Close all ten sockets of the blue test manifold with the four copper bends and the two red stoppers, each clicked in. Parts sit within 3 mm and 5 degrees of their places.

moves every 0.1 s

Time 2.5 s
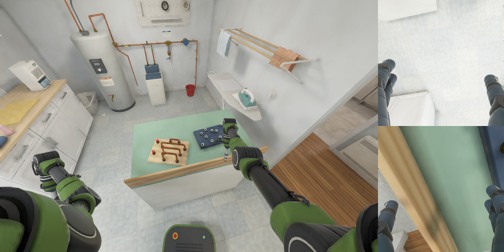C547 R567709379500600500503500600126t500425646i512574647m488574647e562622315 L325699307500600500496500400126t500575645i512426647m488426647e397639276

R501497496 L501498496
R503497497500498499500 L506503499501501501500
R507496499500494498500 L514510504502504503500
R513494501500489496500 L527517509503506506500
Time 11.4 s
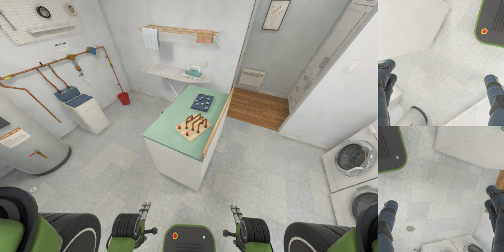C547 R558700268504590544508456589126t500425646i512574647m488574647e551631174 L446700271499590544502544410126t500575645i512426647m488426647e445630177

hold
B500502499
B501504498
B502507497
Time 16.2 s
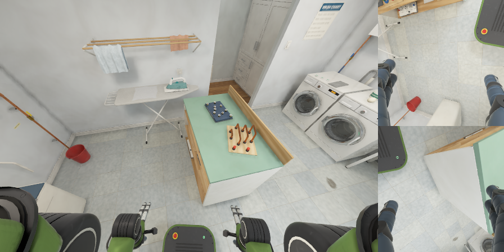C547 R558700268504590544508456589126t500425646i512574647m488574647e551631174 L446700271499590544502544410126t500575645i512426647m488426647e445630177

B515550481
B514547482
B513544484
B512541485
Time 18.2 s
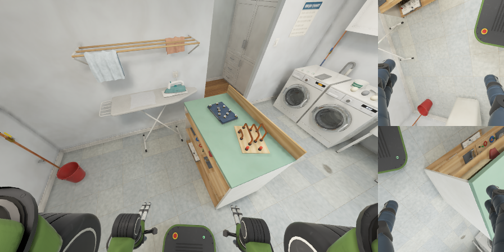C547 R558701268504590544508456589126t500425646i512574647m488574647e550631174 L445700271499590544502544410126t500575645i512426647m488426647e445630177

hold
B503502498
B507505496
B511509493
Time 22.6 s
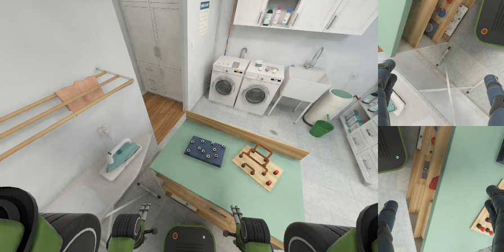C547 R558700268504590544508456589126t500425646i512574647m488574647e550631174 L446700271499590544502544410126t500575645i512426647m488426647e445630177

hold
hold
R501500508501501499500t500504500i500496500m500496500
R504499516503503498500t500512500i500488500m500488500
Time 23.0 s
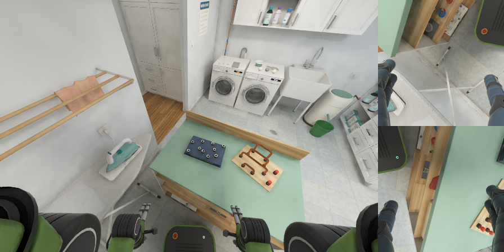C547 R558700268504590544508456589126t500426646i512573647m488573647e551631174 L446700271499590544502544410126t500575645i512426647m488426647e445630177

R509498530506505497500
R513496543509506497500t500511499i500489499m500489499
R516494555511507496500t500511499i500489499m500489499
R518492562512509496500t500511500i500489500m500489500
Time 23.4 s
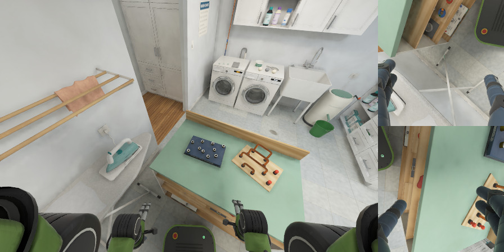C547 R562699280510585551512448584100t500441645i512558647m488558647e550638181 L445700271499590544502544410126t500575645i512426647m488426647e445630177

R519488566513509495500t500512500i500488500m500488500
R520486567513510496500t500513500i500487500m500487500
R521483566513509496500t500512500i500488500m500488500
R522481564513510496500t500512500i500488500m500488500
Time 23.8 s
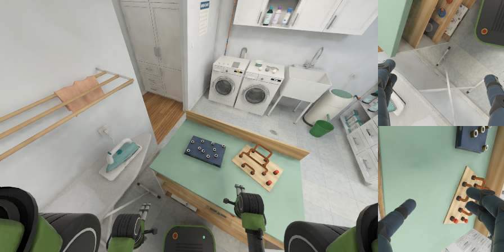C547 R569695302520576561518435574071t500456645i512543646m488543646e551648196 L446700271499590544502544410126t500575645i512426647m488426647e445630177

R524479563513510496500t500512500i500488500m500488500
R525477562513511496500t500512500i500488500m500488500
R527475561513511496500t500512500i500488500m500488500
R528473559512512496500t500511500i500488500m500488500
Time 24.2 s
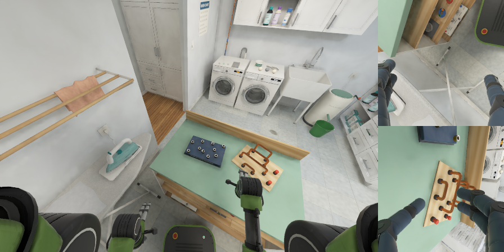C547 R576689320530567568522426563047t500468646i512531647m488531647e552655212 L446700271499590544502544410126t500575645i512426647m488426647e445630177

R531472557512512497500t500506499i500496499m500496499
R534472555512513497500t500502500i500498500m500498500
R539473552511515497500t500505499i500497499m500497499
R543476547510517497500t500512496i500490498m500490498
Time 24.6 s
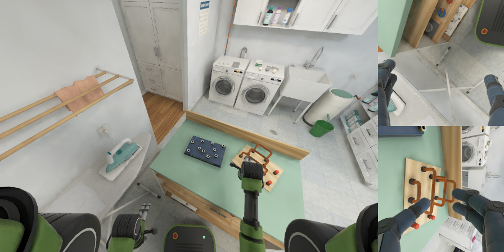C547 R588678341544555571528416547031t500476645i512524646m488524646e554659230 L446700271499590544502544410126t500575645i512426647m488426647e445630176

R547485537507519497500t500502500i500499500m500499500
R547496526504520498500t500507498i500494499m500494499
R540506512501518499500t500494502i500503501m500503501
R529511502499514499500i500502501m500502501
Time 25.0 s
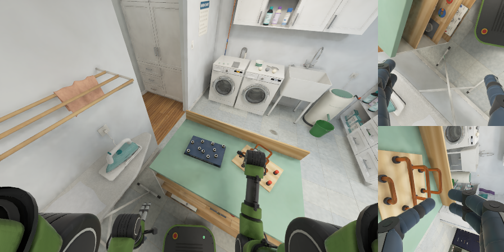C547 R604675351560550563535413535019t500483643i512518645m488518645e556660243 L445700270499590544502544410126t500575645i512426647m488426647e445630176

R516510497
R507506497499504500500t500498501
hold
R500500499
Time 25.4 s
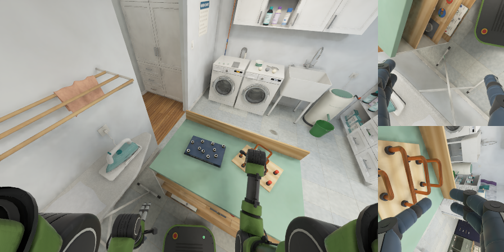C547 R608678351564550558537413534027t500477645i512521646m488521646e557660245 L445700271499590544502544410126t500575645i512426647m488426647e445630176

hold
hold
R500501499 L500502500
R500507499e500507499 L500507499e500507500
R500515499e500516499 L500515499e500515500
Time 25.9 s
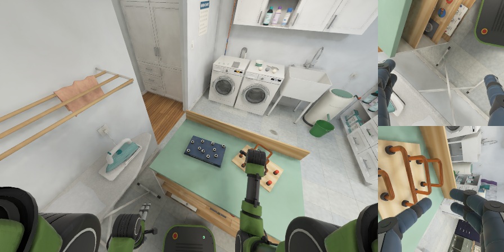C547 R608678351564550558537414534027t500478645i512521646m488521646e557660245 L445700271499590544502544410126t500575645i512426647m488426647e445630176

R499524499e500523499 L500523499e500523500
R499531500e499526498 L500530500e500527501
R500532500e499527498 L500532500e500528501
R500530500e500527499 L500530500e500528501
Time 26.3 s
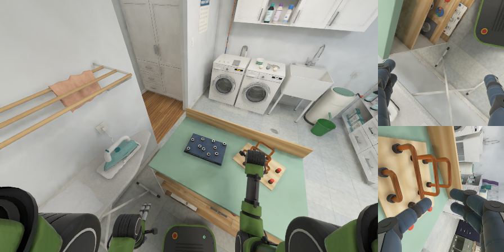C547 R608680351564550558537414534027t500478645i512521646m488521646e557660245 L446701271499590544502544410126t500575645i512426647m488426647e445630177

R500526500e500527499 L500527500e500527500
R500525499e500527500 L500526499e500526500
R500525499e500527500 L499526499e501527500
R500526499e500527500 L499527499e501527500
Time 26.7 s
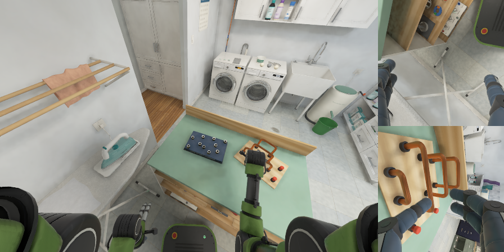C547 R608680351564550558537414534027t500478645i512521646m488521646e557660245 L446701270499590544502544410126t500575645i512426647m488426647e445630177

R500526500e500527500 L500526500e500527500
R500524500e500527500 L500524500e500527500
R499519500e500526501 L500519500e500525499
hold
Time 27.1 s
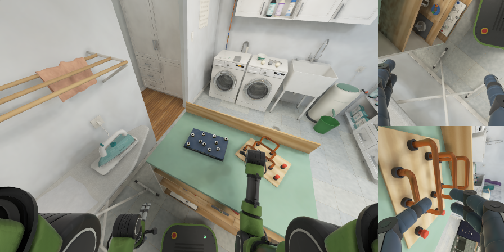C547 R608679351564550558537414534027t500478645i512521646m488521646e557660245 L445701271499590544502544410126t500575645i512426647m488426647e445630176

hold
hold
hold
R501510499
R502521499
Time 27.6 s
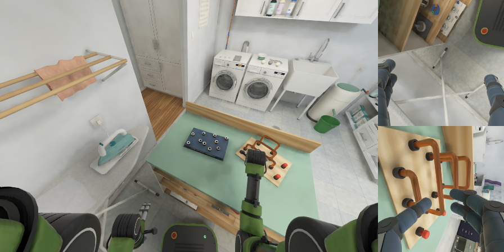C547 R608679351564550558537414534027t500478645i512521646m488521646e557660245 L445700271499590544502544410126t500575645i512426647m488426647e445630176

R503533499
R504539500
R507539502
R509534506
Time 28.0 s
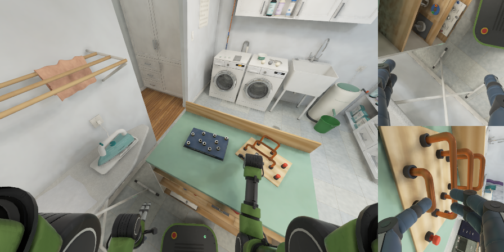C547 R610690351565550557537414534027t500478645i512521646m488521646e556660243 L445700271499590544502544410126t500575645i512426647m488426647e445630176

R511525508
R510517509
R507509506
R504504503500501500500
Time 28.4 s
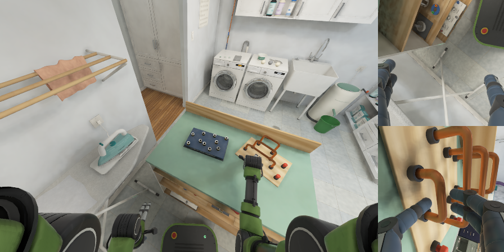C547 R613697354564550558537414534027t500478645i512521646m488521646e557660246 L445700270499590544502544410126t500575645i512426647m488426647e445630176

hold
hold
hold
R499498499t500504500i500496500m500496500
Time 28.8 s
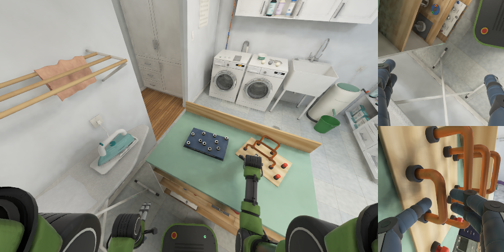C547 R613698354565550557538414533027t500478645i512521646m488521646e557660246 L445700271499590544502544410126t500575645i512426647m488426647e445630176

Rt500505500
R498498499t500505500i500495500m500495500
R499499500t500505500i500495500m500495500
Rt500505500i500495500m500495500
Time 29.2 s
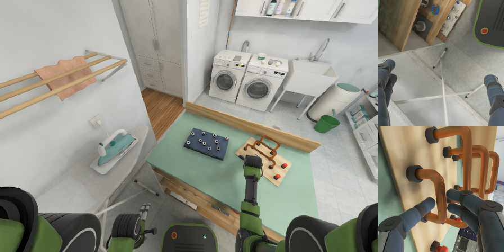C547 R613697354565550557538414533015t500484645i512516646m488516646e557660246 L445700271499590544502544410126t500575645i512426647m488426647e445630176

Rt500505500i500495500m500495500
Rt500505500i500495500m500495500
R500498499t500504498i500497499m500497499
R500491499t500511494i500491496m500491496
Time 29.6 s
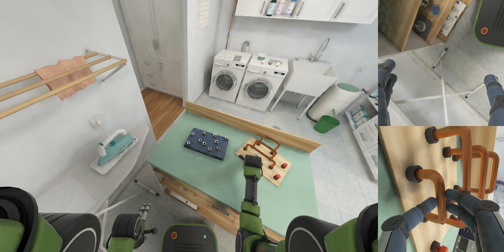C547 R613697354565550557538414533011t500486646i512514647m488514647e557660246 L445700271499590544502544410126t500575645i512426647m488426647e445630176

R499482500500499500500t500519490i500485493m500485493
R496472503500497500500t500520490i500485493m500485493
R492466506500494500500i500485493m500485493
R484469512500488500500
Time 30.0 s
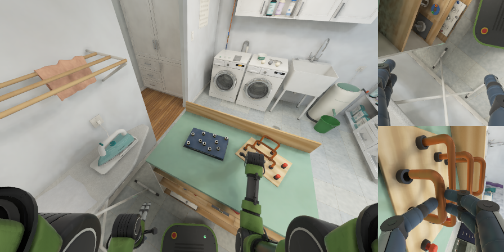C547 R611688355562550560536414535008t500487644i512513646m488513646e558660247 L445700271499590544502544410126t500575645i512426647m488426647e445630176

R477476517500482500500
R471484521500478500500
R469488522500477500500
R467492523500476500500
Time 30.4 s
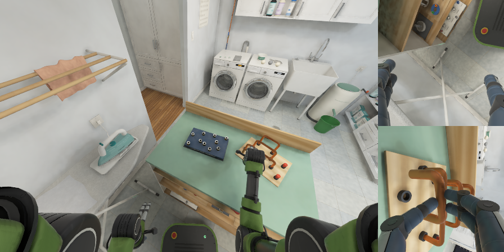C547 R602683362546550573527414543008t500487644i512513646m488513646e558660248 L445700271499590544502544410126t500575645i512426647m488426647e445630176

R468494523500476500500
R467496523500476501500
R467497523500476501500
R467498523500476501500
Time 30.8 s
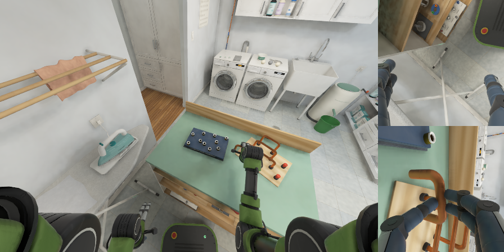C547 R591682370524551583515414549008t500487644i512513646m488513646e559659252 L445700271499590544502544410126t500575645i512426647m488426647e445630176

R467498523500476500500
R467498523500476500500
R467498522500476500500
R467498523500476500500
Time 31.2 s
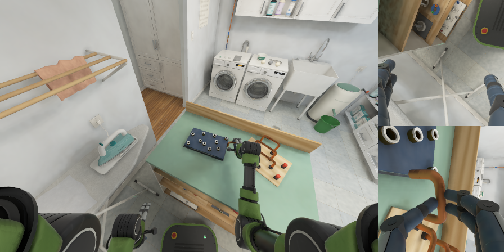C547 R581681377504551586503414551008t500487644i512513646m488513646e560659257 L445700270499590544502544410126t500575645i512426647m488426647e445630176

R467499523500476500500
R467499523501476501500
R467498523501475501500
R467498522500475501500
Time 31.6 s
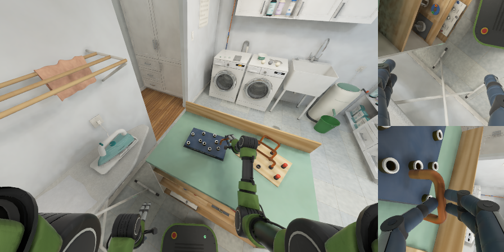C547 R569681385480551584489414549008t500487644i512513646m488513646e561657265 L445700270499590544502544410126t500575645i512426647m488426647e445630176

R466498522500476500500
R466499522500476500500
R466499522501476500500
R467499521501476500500
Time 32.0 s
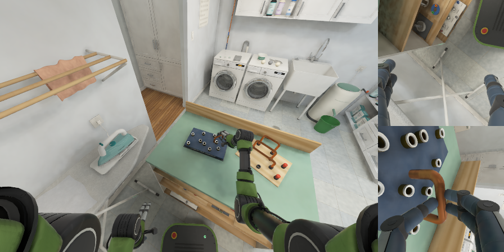C547 R556681394455550574474414543008t500487644i512513646m488513646e562653275 L445700270499590544502544410126t500575645i512426647m488426647e445630176

R466499521501476500500
R465500520500476500500 L500500499
R465500520500476500500
R465501519500476500500
